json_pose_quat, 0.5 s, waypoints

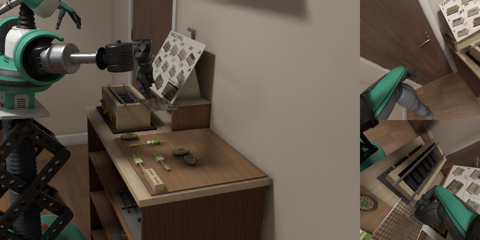R 481 -175 992, 18 -40 -90, 16 91 -38, 0, tips 15 39 124, 23 52 126, 6 52 124, -10 43 56, -22 41 51. L 364 497 1189, 0 0 -100, -100 0 0, 96, tips 15 12 123, 21 -106 124, 4 -106 125, -13 -107 122, -28 -104 102. Base. Camera -363 -1726 1525, 51 79 -34, 84 -53 5
{"right": {"position": [0.481, -0.175, 0.992], "rotation": [0.107, 0.062, 0.972, -0.201], "gripper": 0.000, "thumb": [0.015, 0.039, 0.124], "index": [0.023, 0.052, 0.126], "middle": [0.006, 0.052, 0.124], "ring": [-0.010, 0.043, 0.056], "little": [-0.022, 0.041, 0.051]}, "left": {"position": [0.364, 0.497, 1.189], "rotation": [0.000, 0.707, -0.707, 0.000], "gripper": 0.096, "thumb": [0.015, 0.012, 0.123], "index": [0.021, -0.106, 0.124], "middle": [0.004, -0.106, 0.125], "ring": [-0.013, -0.107, 0.122], "little": [-0.028, -0.104, 0.102]}, "base": [0.000, 0.000, 0.000]}

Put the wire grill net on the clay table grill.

{"right": {"position": [0.473, -0.022, 1.004], "rotation": [0.107, 0.061, 0.972, -0.200], "thumb": [0.015, 0.057, 0.117], "index": [0.021, 0.041, 0.122], "middle": [0.006, 0.047, 0.122], "ring": [-0.010, 0.043, 0.055], "little": [-0.021, 0.041, 0.051]}, "left": {"rotation": [0.001, 0.707, -0.707, 0.000]}}
